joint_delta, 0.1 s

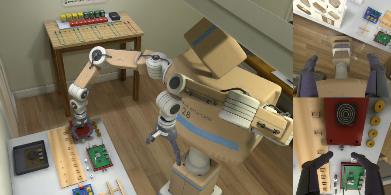R joints 72 76 -121 79 -41 4 -59, 246 -587 879, 0 0 -100, -91 41 0, 46, tips 0 -32 146, 0 31 147. L joints 129 -12 -95 91 -75 37 -74, 284 -21 1233, 0 0 -100, 0 -100 0, 126, tips 0 75 146, 0 -74 147. Torso joints 663. Base. Camera 915 409 2095, -60 -50 -62, -67 74 5

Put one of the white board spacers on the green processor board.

R472479497474528511503494t500504500i500494499 L500500499499500500499500 B500500500
